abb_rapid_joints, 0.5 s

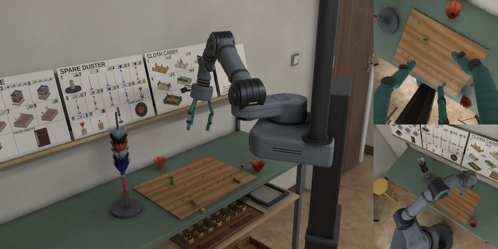R joints -39 91 54 75 -2 64 57, 509 -209 281, 14 16 -98, 71 -70 -1, 98. Torso joints 988. Base. Camera -136 1270 888, 40 -85 -35, -91 -41 -4
MoveAbsJ [-39.5,90.8,53.7,74.7,-2.3,63.9,56.7], vmax, fine, tool0;
g_MoveTo 98.2;
Set_torso [988.1];
Set_base [0.0,0.0,0.0];

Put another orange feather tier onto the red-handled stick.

MoveAbsJ [-31.5,98.3,59.3,76.4,0.4,61.0,26.8], vmax, fine, tool0;
Set_base [0.1,-0.1,0.0];
